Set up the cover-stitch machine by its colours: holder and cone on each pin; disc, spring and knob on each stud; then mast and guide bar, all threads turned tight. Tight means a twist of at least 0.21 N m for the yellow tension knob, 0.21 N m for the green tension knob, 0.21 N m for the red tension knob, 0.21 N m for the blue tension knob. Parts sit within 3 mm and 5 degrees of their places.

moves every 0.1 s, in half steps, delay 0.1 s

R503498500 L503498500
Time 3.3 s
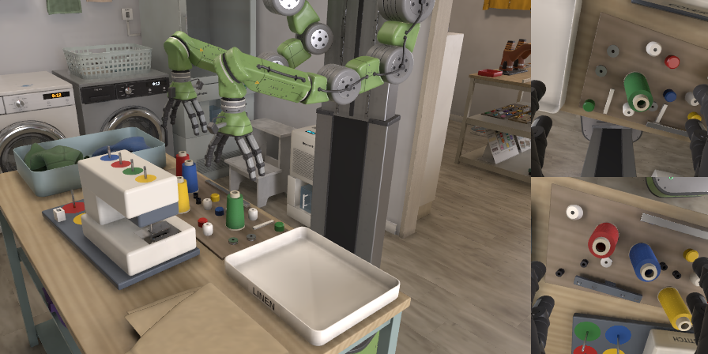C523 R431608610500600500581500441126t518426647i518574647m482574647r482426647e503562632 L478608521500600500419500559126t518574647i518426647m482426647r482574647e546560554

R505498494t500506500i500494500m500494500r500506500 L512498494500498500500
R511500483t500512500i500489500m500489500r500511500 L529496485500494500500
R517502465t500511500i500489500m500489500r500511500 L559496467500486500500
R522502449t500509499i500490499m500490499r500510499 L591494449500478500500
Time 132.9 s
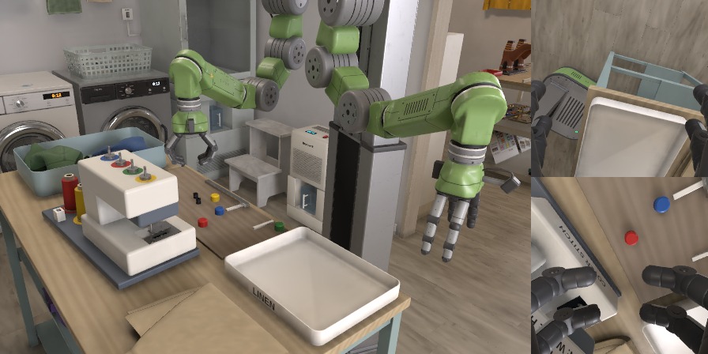C523 R449616540500600499599501515036t519474631i518526631m482525630r482475630e495579596 L584605434500600500439500421126t518574647i518426647m482426647r482574647e554564501

R495592605503540500500
R491594599501534498500
R490592588500524500500
R492588575502514501500
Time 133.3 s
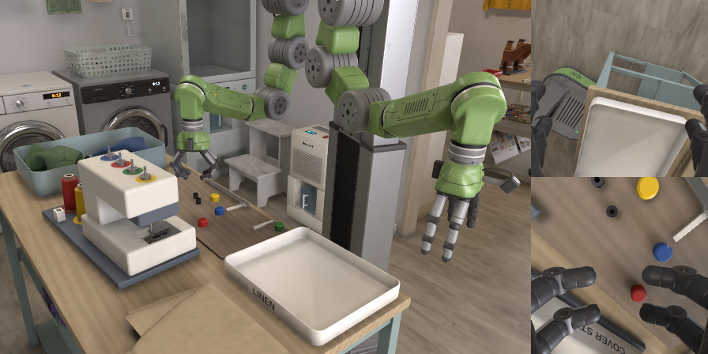C523 R446636561500600499599499489036t519474631i518526631m482525630r482475630e504588610 L584605434500600500439500421126t518574647i518426647m482426647r482574647e554564501

R495570549502506501500
R499550524
R500524510
hold
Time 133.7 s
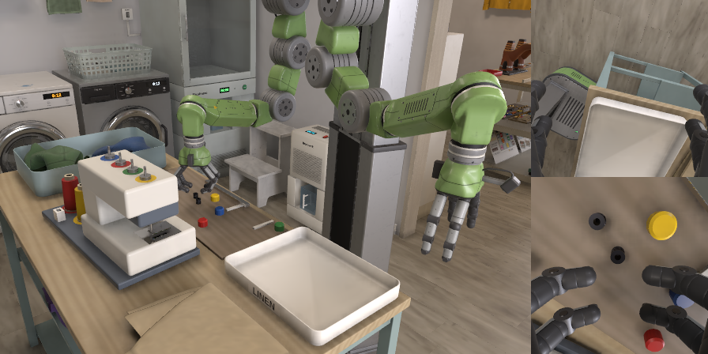C523 R446648568500600500599500486036t519474631i518526631m482525630r482475630e508589613 L584605434500600500439500421126t518574647i518426647m482426647r482574647e554564501

R500500503
hold
R502502501t500504500i500497500m500498500r500503500
R502514501t500502500i500498500m500499500r500502500
R500530503t500504498i500494498m500495498r500506498
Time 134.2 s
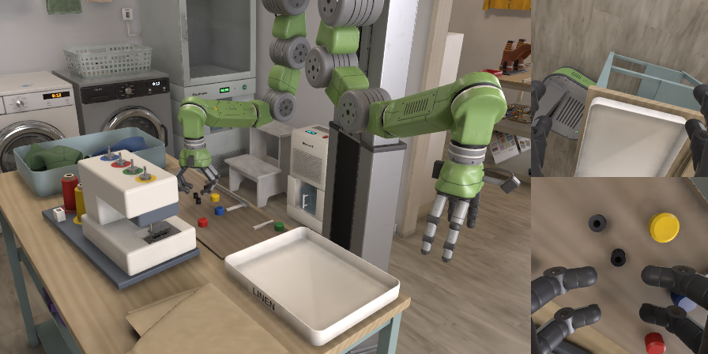C523 R446648568500600500599500487032t519476631i518525631m482524630r482476630e508589613 L584605434500600500439500421126t518574647i518426647m482426647r482574647e554564501

R499538502t499500500i500499500m500499500r500501500
R499540502t500502499i500495498m500496499r500504498
R500534503t500500501i500499501m500499501r500500501
R503524502t500501500i500497500m500498500r500503500
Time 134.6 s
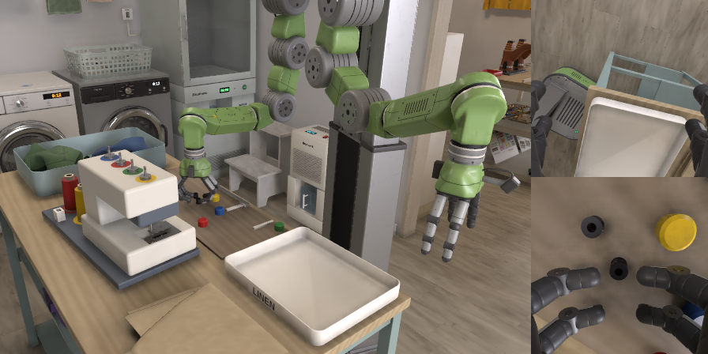C523 R446658568500600500599500487026t519478630i518520629m482521629r482480629e507590613 L584605434500600500439500421126t518574647i518426647m482426647r482574647e554564501

R502510501t500504499i500493498m500493498r500507498
Rt500501501i500501501m500500501r500499501
Ri500503501
Rt500498501
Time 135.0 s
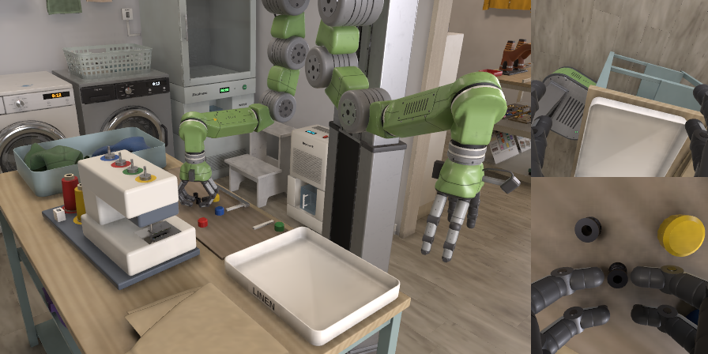C523 R446659568500600500599500487023t519480631i518519630m482519630r482481630e508590613 L584605434500600500439500421126t518574647i518426647m482426647r482574647e554564501

Rt500499500
Rm500501500
R499500502
hold
R499500502
hold
